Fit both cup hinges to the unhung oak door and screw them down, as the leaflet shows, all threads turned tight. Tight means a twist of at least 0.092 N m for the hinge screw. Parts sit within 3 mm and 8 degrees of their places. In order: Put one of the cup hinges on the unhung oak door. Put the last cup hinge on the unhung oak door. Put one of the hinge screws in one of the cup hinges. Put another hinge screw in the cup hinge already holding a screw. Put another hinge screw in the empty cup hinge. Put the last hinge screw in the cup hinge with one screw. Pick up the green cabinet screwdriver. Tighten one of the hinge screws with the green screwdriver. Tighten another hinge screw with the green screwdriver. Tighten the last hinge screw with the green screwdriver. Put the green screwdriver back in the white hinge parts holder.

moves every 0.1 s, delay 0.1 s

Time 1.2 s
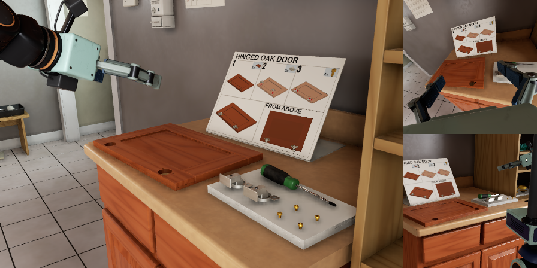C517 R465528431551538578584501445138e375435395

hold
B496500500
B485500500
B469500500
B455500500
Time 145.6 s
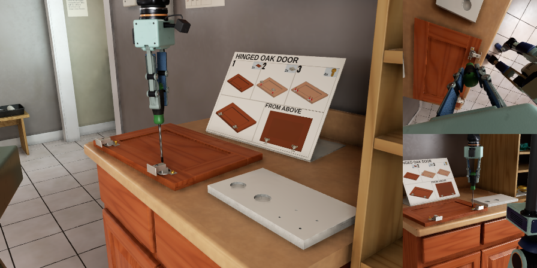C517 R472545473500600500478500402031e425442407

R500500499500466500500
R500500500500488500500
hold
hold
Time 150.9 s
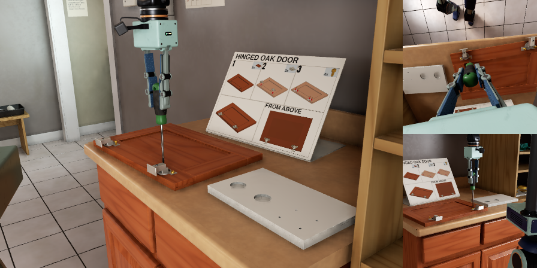C517 R472546474500600500422500563031e420441412

R500499500500442502500
R500500500500442501500
R500501499500443501500
R500500499500443501500
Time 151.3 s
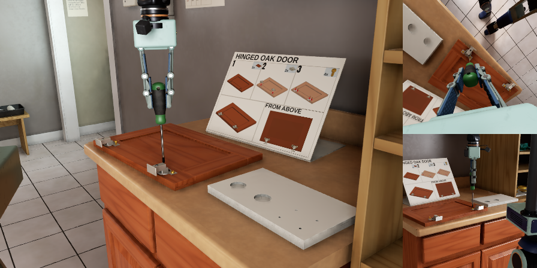C517 R472546474500600500402500482031e422442410

R500500499500443501500
R499500499500443501500
R499500500500443502500
R500499500500443502500
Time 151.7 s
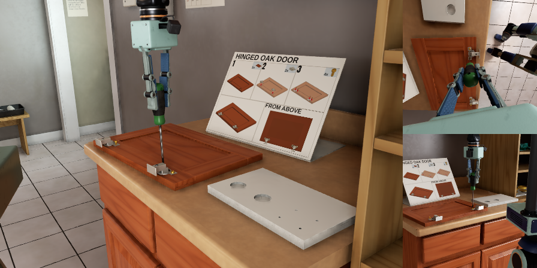C517 R472546473500600500449500414031e424442408

R500499500501446501500
R500500500501467501500
R500501500500488500500
hold
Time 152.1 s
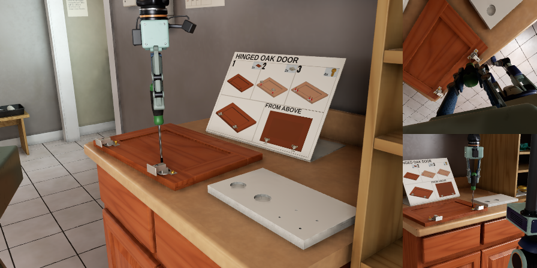C517 R472546473500600500517500402031e427442406

hold
hold
hold
hold
R500504499
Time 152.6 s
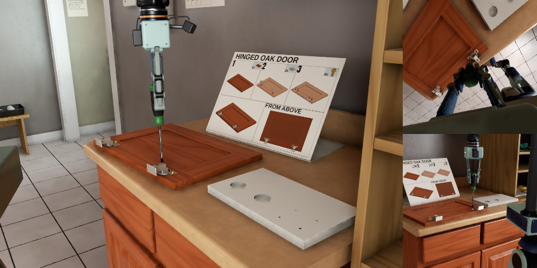C517 R472546473500600500519500402031e427443406

R500508499500504500500
R499507500500523500500
R498503500500545499500
R498503500500556499500
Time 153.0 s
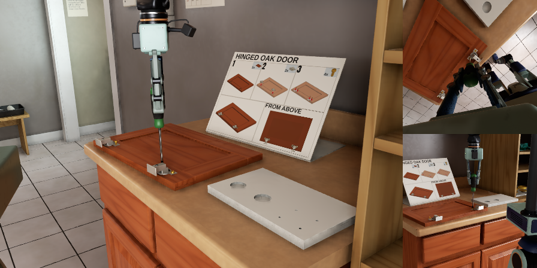C517 R472548473500600500496500400031e427443406

R498503501500558499500
R498503501500557500500
R499503501500557500500
R499503501500557500500
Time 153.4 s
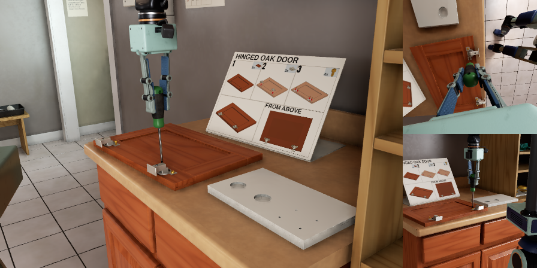C517 R471548473500600500422500437031e424442409

R499503502500558499500
R499503502500558499500
R499503501500558499500
R500503501500557500500
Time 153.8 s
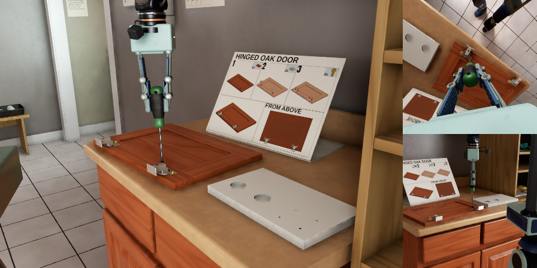C517 R471548474501600500402501518031e421442411

R500503501501557500500
R500503501500558499500
R500503502500559499500
R501503501500558499500
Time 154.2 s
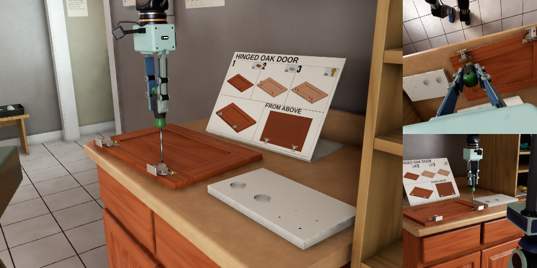C517 R471548474501600499449501586031e420442413

R501503500501558499500
R501503500501558499500
R501503500500558499500
R501503500500557499500
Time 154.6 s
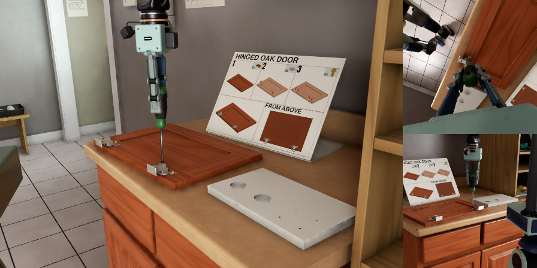C517 R472548474500600500532500595031e418442415

R501503500500555499500
R501503500500543499500
R500503500500528499500
R500502499500520499500
